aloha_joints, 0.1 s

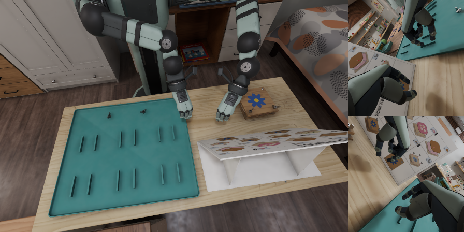R joints 105 -9 69 67 62 13 -18, 582 84 83, 0 0 -100, 100 9 0, 11, tips 13 23 104, 13 56 106, 6 37 62, -8 34 55. L joints 112 34 43 73 21 -27 -79, 629 212 83, 0 0 -100, -69 73 0, 10, tips 13 -23 104, 13 -55 105, 6 -37 63, -8 -34 55. Torso joints 656. Base. Camera 900 -23 619, -51 9 -85, 24 97 -4
[1.963, 0.596, 0.758, 1.269, 0.368, -0.464, -1.386, 0.13, 0.013, -0.023, 0.104, 0.013, -0.055, 0.105, 0.006, -0.037, 0.063, -0.008, -0.034, 0.055, 1.830, -0.149, 1.197, 1.166, 1.074, 0.222, -0.322, 0.13, 0.013, 0.023, 0.104, 0.013, 0.056, 0.106, 0.006, 0.037, 0.062, -0.008, 0.034, 0.055, 0.656, 0.000, 0.000, 0.000]

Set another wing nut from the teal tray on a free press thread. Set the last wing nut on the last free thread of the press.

[1.967, 0.597, 0.761, 1.284, 0.372, -0.448, -1.374, 0.13, 0.013, -0.023, 0.104, 0.013, -0.055, 0.105, 0.006, -0.037, 0.063, -0.008, -0.034, 0.055, 1.833, -0.133, 1.197, 1.187, 1.069, 0.224, -0.326, 0.13, 0.013, 0.022, 0.104, 0.013, 0.056, 0.105, 0.006, 0.037, 0.062, -0.008, 0.034, 0.055, 0.656, 0.000, 0.000, 0.000]
